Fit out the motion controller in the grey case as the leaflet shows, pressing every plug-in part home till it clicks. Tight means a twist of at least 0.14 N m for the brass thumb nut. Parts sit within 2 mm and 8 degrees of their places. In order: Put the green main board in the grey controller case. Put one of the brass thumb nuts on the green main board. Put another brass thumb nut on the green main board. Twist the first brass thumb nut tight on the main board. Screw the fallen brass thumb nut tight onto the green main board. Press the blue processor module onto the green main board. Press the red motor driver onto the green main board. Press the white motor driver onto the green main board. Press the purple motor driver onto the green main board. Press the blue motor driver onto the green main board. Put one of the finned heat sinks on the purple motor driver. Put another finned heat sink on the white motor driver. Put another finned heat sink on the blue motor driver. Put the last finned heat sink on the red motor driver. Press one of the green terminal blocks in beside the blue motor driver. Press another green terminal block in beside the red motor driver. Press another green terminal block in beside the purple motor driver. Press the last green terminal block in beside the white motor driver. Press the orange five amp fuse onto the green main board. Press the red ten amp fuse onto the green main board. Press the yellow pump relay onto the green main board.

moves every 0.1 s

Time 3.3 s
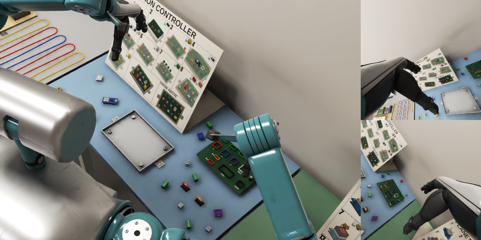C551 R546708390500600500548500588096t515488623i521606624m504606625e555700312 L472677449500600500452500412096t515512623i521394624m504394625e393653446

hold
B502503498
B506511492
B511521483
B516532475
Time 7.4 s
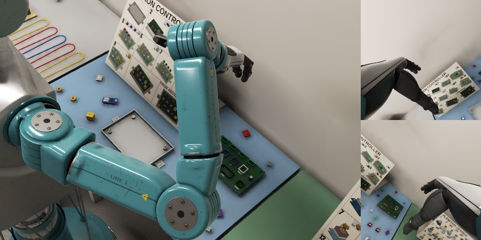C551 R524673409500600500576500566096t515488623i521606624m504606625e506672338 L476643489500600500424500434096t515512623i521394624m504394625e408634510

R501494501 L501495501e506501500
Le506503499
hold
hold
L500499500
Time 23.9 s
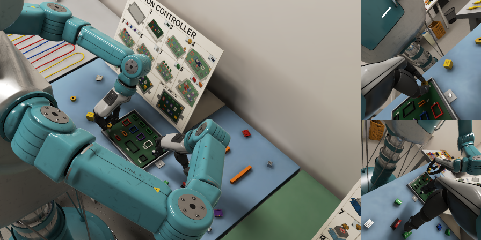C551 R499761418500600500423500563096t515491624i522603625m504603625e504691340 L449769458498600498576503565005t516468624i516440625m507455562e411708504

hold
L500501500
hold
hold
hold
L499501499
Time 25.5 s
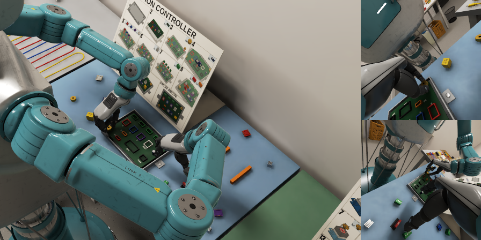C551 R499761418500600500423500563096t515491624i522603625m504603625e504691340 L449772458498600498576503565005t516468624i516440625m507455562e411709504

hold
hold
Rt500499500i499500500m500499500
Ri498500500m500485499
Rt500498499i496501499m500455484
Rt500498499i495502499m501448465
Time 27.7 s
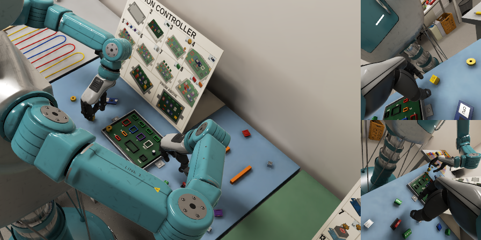C551 R499761418500600501423500563021t515520625i515569626m506544574e504690340 L436768472499600498558502581021t515479624i516428625m507457570e392708521

Rt500500499 L454500548499475501500i499499500
Rt501505499i501493499m500500498 L459503543499478500500m500500502
Rt500504500i500499500m500499500 L467507534500483500500
Rt500503500i500497499m500499500 L478510523500489501500
Rt499500500i499502500m500500501 L489511512500495501500
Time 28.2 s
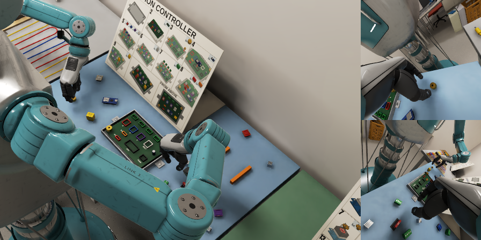C551 R499761418500600500423500563011t516527624i516564625m506543574e504690340 L417771492500600497527503596022t516479624i515427625m507457574e362705531

Rt500501500 L497509504500498500500
Rt500501500
L500502500
hold
hold
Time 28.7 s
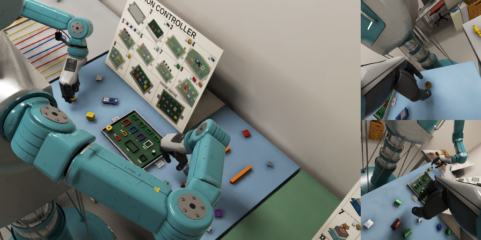C551 R499761418500600500423500563011t515528624i515565625m506543574e504690341 L416773493500600497525503597022t516479624i515427625m507457574e360705530

hold
L499502500t499496500i500504500
L499505501500499501500
L498507501500498501500t500496500i500505500
L498508500t500496500i500505500e500500500
L499507500
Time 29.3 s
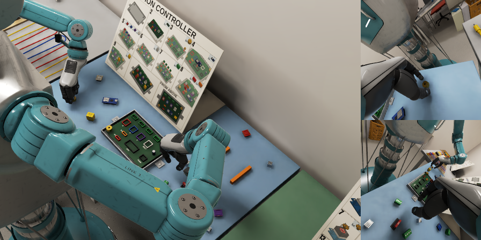C551 R499761418500600500423500563011t515528624i515565625m506543574e504690341 L415776493499600497523503597015t515474624i515432625m507457574e360706530

L500505501t500497500i500505500
Lt500497500i500505500
Lt500497500i500505500
Lt500496500i501505500
Lt500496500i501505500
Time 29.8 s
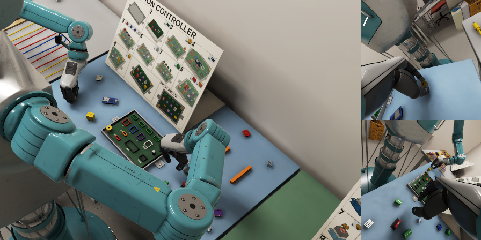C551 R499761418500600500423500563011t515528624i515565625m506543574e504690341 L415777493499600497524503597007t515470624i515439626m507457574e361706530

Lt500501500i500502500
L500499500t500497499i500505498
L500493499500499500500t501492498i501509497m500500497
L502486498500498500500t501488496i502510496
L510480494500493500500m500500497
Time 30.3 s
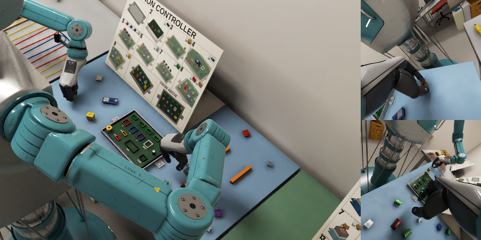C551 R499761418500600500423500563011t515528624i515565625m506543574e504690341 L415775493499600497523503597005t515469624i516442625m507457572e360705531

L520478488500486500500t501488497i502510497m500500497
L533484479500476500500m500500497
L544493472500467500500m500500497
L551499467500462500500i501511496m500500497
L555500465500459499500e523513490
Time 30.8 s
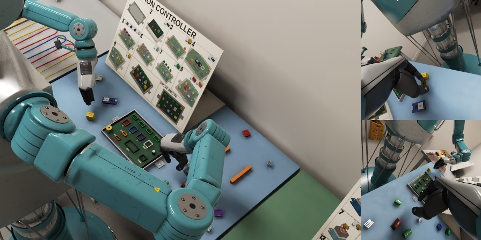C551 R499761418500600500423500563011t515528624i515565625m506543574e504690341 L433768481499600498476502597004t516468624i516441625m507457567e366707529

L556500463500458499500t501490497m500500497
L556500463500458499500
L556500463500458499500
L556500463501458498500m500499498
L556500463501457498500
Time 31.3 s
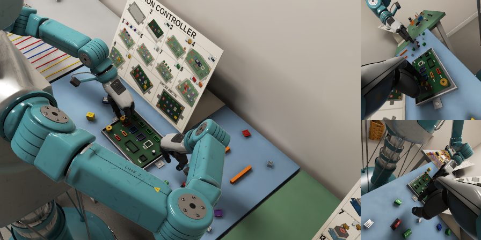C551 R499761418500600500423500563011t515528624i515565625m506543574e504690341 L462768462500600499417501555004t516468624i516441625m507456564e383719517

L556500464501457498500
L554500466501459499500
L550501468501463499500e543509437
L538502475501471499500e537497454
L525503483501480499500e528491471
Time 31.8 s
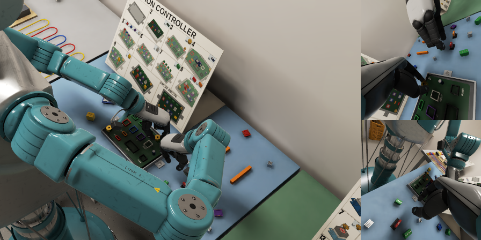C551 R499761418500600500423500563011t515528624i515565625m506543574e504691341 L488768446501600499400501491005t516468624i516441625m507456563e404726487

L513504492501489499500e516492487
L505504497e507494497
L501504499e503496503
Le503495505
hold
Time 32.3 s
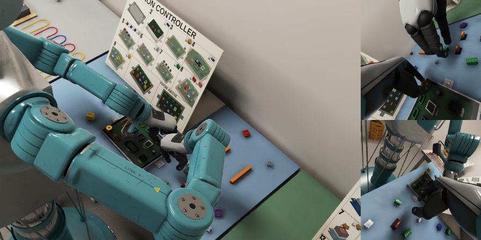C551 R499761418500600500423500563011t515528624i515565625m506543574e504690341 L492770443502600500402502481005t516468624i516441625m507456563e409723484

L500500500e503495505
hold
hold
L500500500
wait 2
L501501500
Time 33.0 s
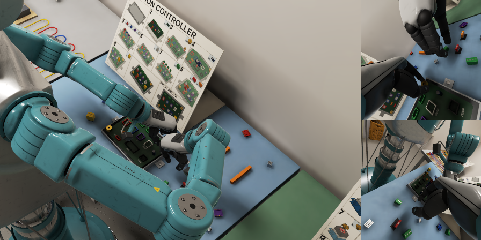C551 R499761418500600500423500563011t515528624i515565625m506543574e504690341 L492770443502600500402502482005t516468624i516441625m507456563e410722486

L502501500e504495502
L502501500e505493504
Le505494504
L500502500
L500503500
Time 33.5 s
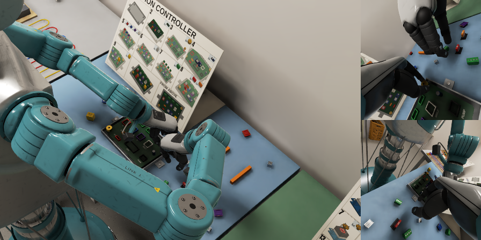C551 R499761418500600500423500563011t515528624i515565625m506543574e504691340 L493771443502600500402502481005t516468624i516441625m507456563e412720487

L500504500
L500504500
hold
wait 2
Lt500494499i501505499
L500498500t500500501i500501500
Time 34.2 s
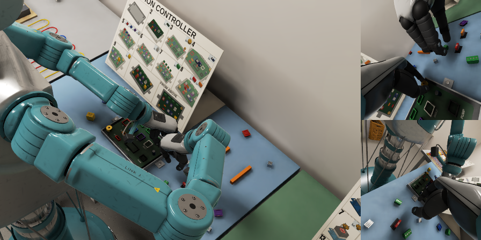C551 R499761418500600500423500563011t515528624i515565625m506543574e504690340 L493772443502600500402502482005t516468624i516441625m507456563e411720486

L500495500t500501500i500499500
L500491500t500501499i500499499
L499491500500502500500t500502499i500498499
L497492501500505500500t500503500i500497500
L492496503500514500500t500503500
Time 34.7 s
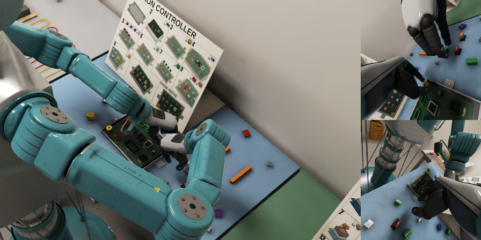C551 R499761418500600500423500563011t515528624i515565625m506543574e504691340 L492769443502600500401502484009t516471624i516439625m507456563e411719488

L486499506500523500500t500501500i500497500m500500503e490492530
L480500507500533500500m500501504e488487539
R500501502 L477500508500540500500i500498500m500502505e487481541
R498503508 L475501509500544500500m499501506e490475539
R495505518 L474500509500545501500e495470533
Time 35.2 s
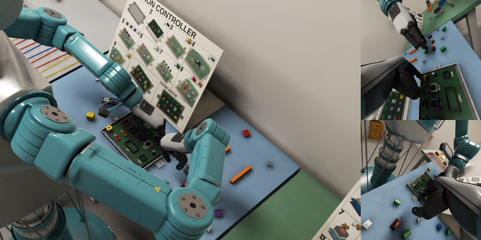C551 R499761419500600500423500563011t515528624i515565625m506543574e504691342 L482768447503600500410502544011t516473624i516435625m507457569e406712507

R491510534500500501500 L474500510499544501500i499499500m500499504
R488513547501500501500e508519541 L476500510499543501500m500500502
R486515548501500501500e506518542 L477500510499543501500m500500502
R489515541 L476499509499544501500m500499502
R493514525501500500500 L474499508499544501500m500499502
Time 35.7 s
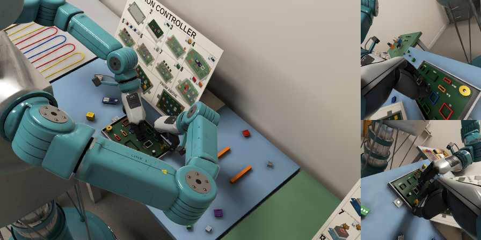C551 R493768440498600501423498563011t515528624i515565625m506543574e507700360 L469769452501600499467502594012t516472624i515433625m506457573e406702514

R497511511 L474500508499545501500
R499507503 L474500508500545501500
L475500508500545501500
R499501500 L475500508500544501500
L476500508500542501500e514493489
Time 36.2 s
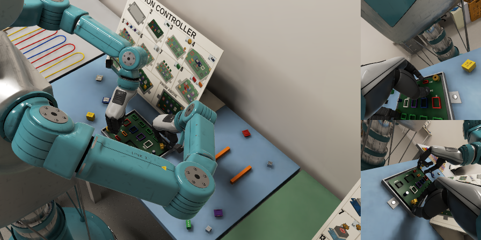C551 R492771443498600502423498563011t515528624i515565625m506543574e506702363 L457769456500600498537502593013t516472624i515433625m506456574e410703510

L480502506501534501500
L485505505501525501500
L492507503501515501500
L497507501500507500500
L499505500500502500500
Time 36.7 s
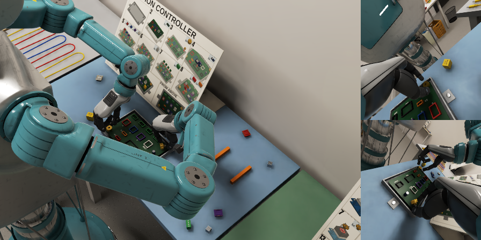C551 R492772443498600502423498563011t515528624i515565625m506543574e506702363 L449771459499600498576502565013t516472624i515433625m506456574e414702506

L499503500
L500502500
hold
hold
hold
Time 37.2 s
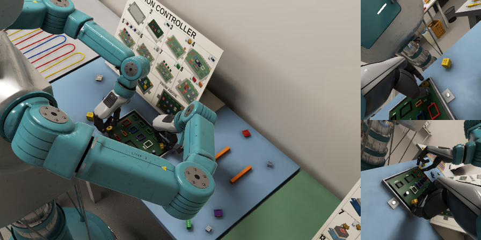C551 R492772443498600502423498563011t515528624i515565625m506543574e506702363 L449772459498600498576502565013t516472624i515433625m506456574e414702506

R496502495500508501500 L505501494
R492503490500516501500 L510503490t500495499i501505499m500500499
R494503486500520500500 L514502492t499499500i500501500m499500500
R499501487500520500500 L514501501t500495499i501504499m500500499
R508501496500520500500 L504500511t500502501i500499501m500500501e498504500
